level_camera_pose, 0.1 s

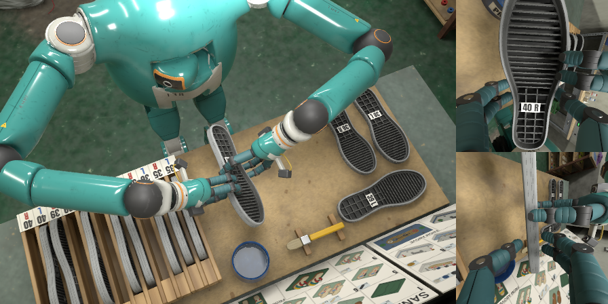R -18 896 266, 67 70 27, 65 -72 24, 29, tips 0 -24 146, 12 23 147, -12 23 146. L 4 919 324, -65 71 -25, -66 -70 -27, 67, tips 0 44 145, 12 -42 147, -12 -39 147. Base. Camera 1118, -2 93 38, 100 2 0
R496724316567570527565428524029t500500500i500500500m500500500 L501730331435571475434430473067t500500500i500500500m500500500 B500500500

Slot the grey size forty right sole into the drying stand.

R496724317567569527565428525030 L501730331435571475434430473053t500475495i500521497m500519497
